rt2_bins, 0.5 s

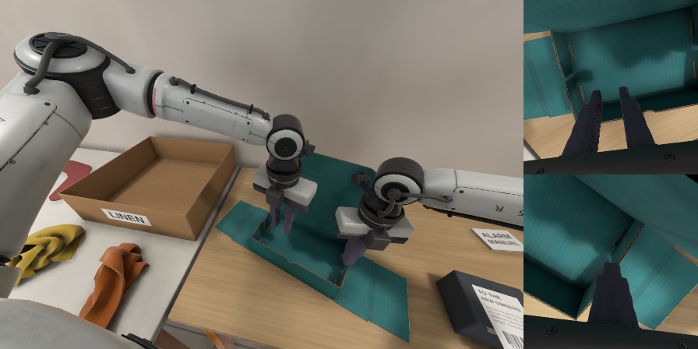R 434 -97 73, 1 0 -100, 26 -97 0, 0. L 436 82 124, 7 -3 -100, -24 -97 2, 24. Base. Camera 150 31 512, 74 28 -61, 36 -93 0

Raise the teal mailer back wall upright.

0 128 128 128 128 128 128 255 159 175 87 132 140 136 207 128 128 128
